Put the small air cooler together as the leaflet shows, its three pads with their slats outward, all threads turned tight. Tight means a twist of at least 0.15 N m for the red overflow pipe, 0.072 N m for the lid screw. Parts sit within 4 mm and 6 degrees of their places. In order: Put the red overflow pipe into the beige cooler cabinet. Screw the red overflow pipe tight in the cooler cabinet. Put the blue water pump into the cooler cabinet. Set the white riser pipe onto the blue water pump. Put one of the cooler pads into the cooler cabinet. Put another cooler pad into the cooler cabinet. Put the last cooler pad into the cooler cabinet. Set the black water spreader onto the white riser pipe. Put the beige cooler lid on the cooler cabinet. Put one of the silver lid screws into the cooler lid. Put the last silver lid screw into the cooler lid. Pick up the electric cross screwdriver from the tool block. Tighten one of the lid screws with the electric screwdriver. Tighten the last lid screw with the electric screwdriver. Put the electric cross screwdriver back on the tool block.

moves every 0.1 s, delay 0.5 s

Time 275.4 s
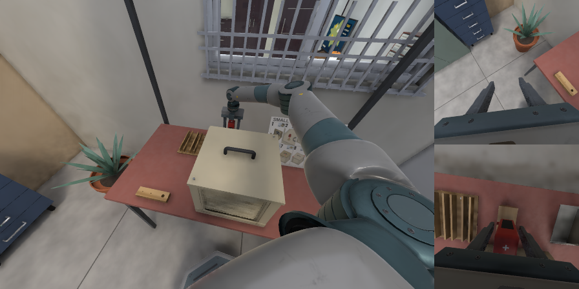C547 R525658434500600500598500478070e570561369 L346601266467591526561500580069e347549166

R500500500500500500490
R500500499500500500490
R500500499500500500490
hold
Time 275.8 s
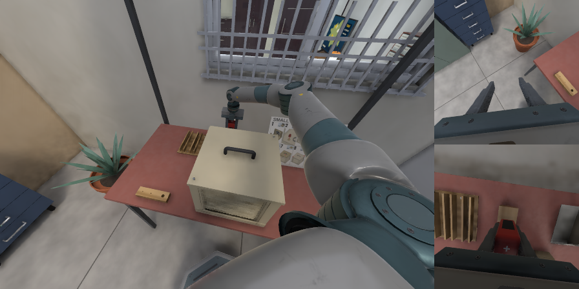C547 R525658434500600500598500478042e570562369 L346601266467591526561500580069e347549166

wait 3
R501489499
R501477499
R501460500
R500447499
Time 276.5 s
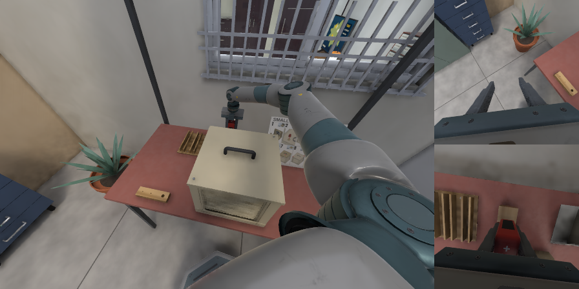C547 R525658434500600500598500478042e570562369 L346601266467591526561500580069e347549166

R500439499
R500437499
R499437495
R497436490
R493432480
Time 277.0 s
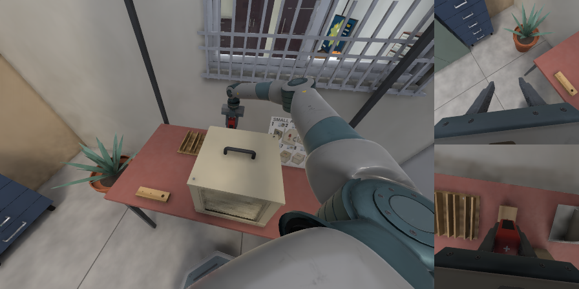C547 R525651434500600500598500478042e572559369 L346601265467591526561500580069e347549166

R489427471
R486423464e516457490
R484421459
R483422456
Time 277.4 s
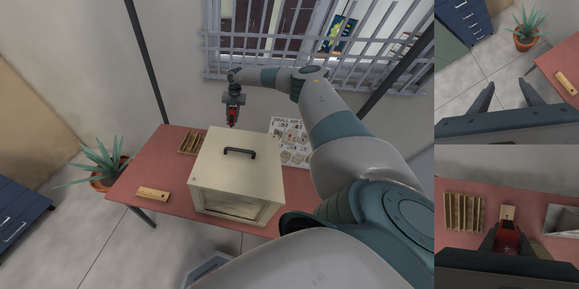C547 R524632434500600500598500478042e575549368 L346601265467591526561500580069e347549166

R482425452
R480432446
R476439438
R473452430
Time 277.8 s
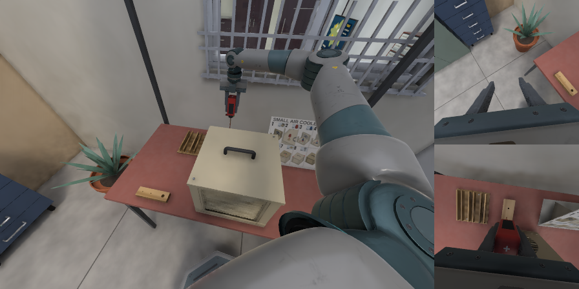C547 R521609426500600501598500478042e581538366 L346601265467591526561500580069e347549166

R470463424e501474491
R469478419e498478493
R468490416e493481496
R467500415e488483498
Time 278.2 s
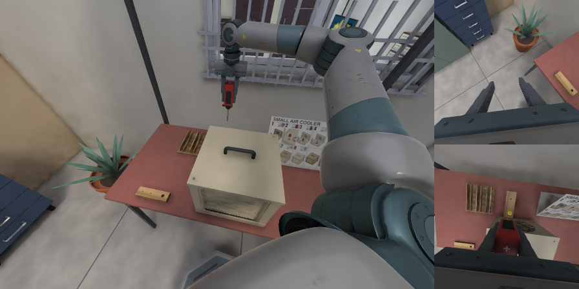C547 R515586411500600501598500478042e584525363 L346601266467591526561500580069e347549166

R467505414
R467508414
R467509414
R467509414499499501500
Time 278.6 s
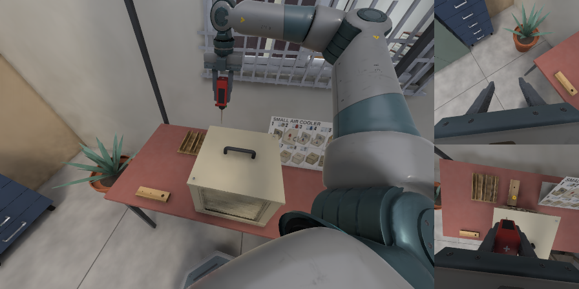C547 R506575389500600501598500478042e586517360 L346601266467591526561500580069e347549167

R468509415
R469508419e451478499
R472508425e450478497
R477507439e456481496
